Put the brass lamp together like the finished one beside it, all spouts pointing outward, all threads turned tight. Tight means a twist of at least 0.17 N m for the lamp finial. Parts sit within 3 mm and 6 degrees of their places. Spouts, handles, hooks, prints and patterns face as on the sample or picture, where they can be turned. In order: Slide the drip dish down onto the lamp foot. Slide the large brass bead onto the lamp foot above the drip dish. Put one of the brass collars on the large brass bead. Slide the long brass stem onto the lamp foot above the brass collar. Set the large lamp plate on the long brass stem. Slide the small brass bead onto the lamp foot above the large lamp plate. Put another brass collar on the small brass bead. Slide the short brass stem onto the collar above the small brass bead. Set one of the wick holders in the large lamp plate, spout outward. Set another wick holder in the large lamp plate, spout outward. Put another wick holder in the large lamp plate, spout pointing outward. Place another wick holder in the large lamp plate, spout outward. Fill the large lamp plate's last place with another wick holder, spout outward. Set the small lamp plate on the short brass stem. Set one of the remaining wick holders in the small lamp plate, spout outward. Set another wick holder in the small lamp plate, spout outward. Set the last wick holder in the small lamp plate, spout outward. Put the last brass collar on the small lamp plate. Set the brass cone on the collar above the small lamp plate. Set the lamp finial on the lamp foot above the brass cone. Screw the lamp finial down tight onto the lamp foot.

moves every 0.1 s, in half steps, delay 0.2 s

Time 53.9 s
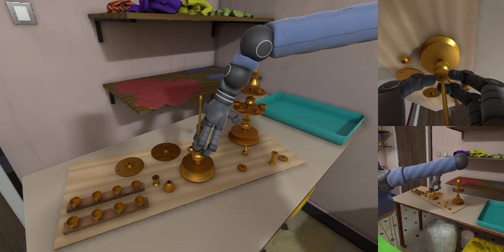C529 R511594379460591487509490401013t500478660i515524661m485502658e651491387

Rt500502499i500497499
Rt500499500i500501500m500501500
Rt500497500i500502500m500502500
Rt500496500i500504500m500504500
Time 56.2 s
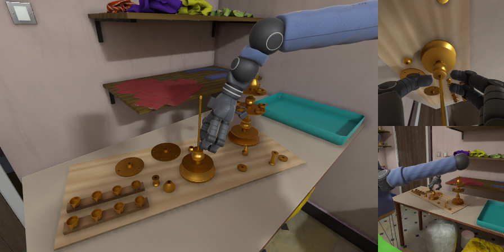C529 R519588379459590488506489401033t500472658i515528659m485528659e663492383

R593516511496518501500t500494503i500504502m500503502
R592512520494518500500
R592510525494518500500
R593512524496520501500e591546440
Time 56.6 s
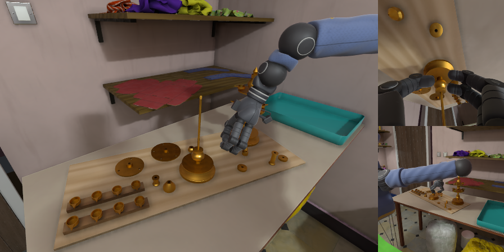C529 R539592380456589490494486401028t500475657i515524659m485525659e685501373

R592514520496520501500
R593510518496518501500
R593508516496516501500
R588506515496514501500
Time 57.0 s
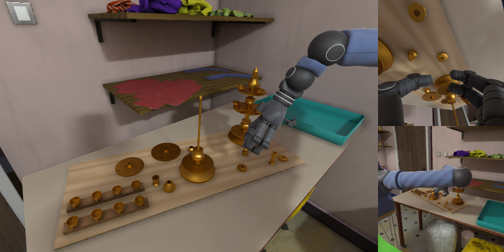C529 R560595386453588493480482404033t500471658i515527660m485527660e705513359

R579504514498512501500
R556516510
R531530504
R511522502
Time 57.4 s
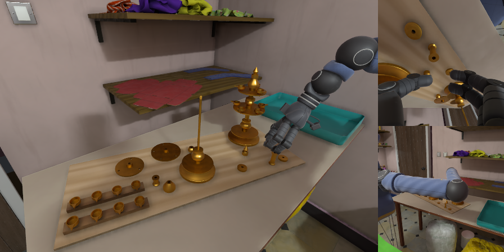C529 R578597389451587496471479407033t500471658i515527660m485527660e718524346

hold
hold
hold
hold
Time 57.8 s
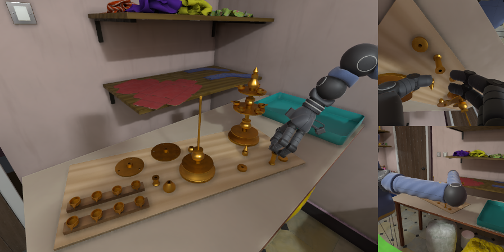C529 R581601390452587496471480407033t500471658i515527660m485527660e719524345

R499518496
R499540496
R499546498
R499538498
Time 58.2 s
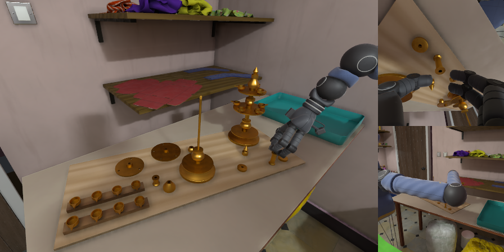C529 R581604390452588496471480407033t500471658i515527660m485527660e719525345

R501528496
R501518496
R499508496
R499500498
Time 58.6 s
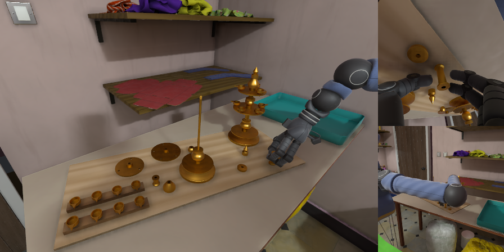C529 R581613390452588496471480407033t500471658i515527660m485527660e719526345

hold
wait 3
Rt500507500i500495500m500495500
hold
hold
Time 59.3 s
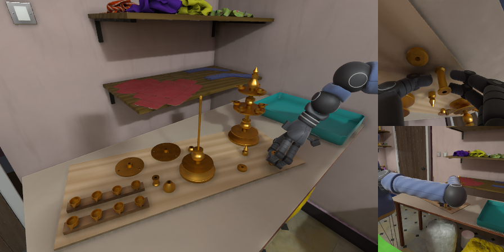C529 R581614390452588496471480407033t500471658i515527660m485527660e719526345

Rt500503500i500495500m500495500
Ri500496500m500495500
Rt500502500i500496500m500495500
Rt500503500i500495500m500495500
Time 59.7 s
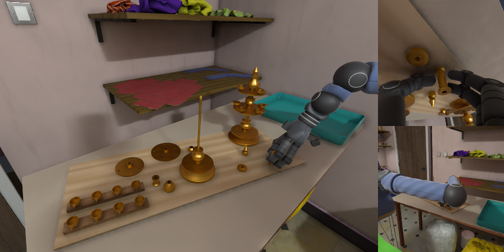C529 R581614390452588496471480407020t500478659i515521660m485521660e719526345

Rt500503500m500495500
Rt500504500i500495500m500495500
Rt500504500i500495500m500495500
Rt500504500i500499500m500495500
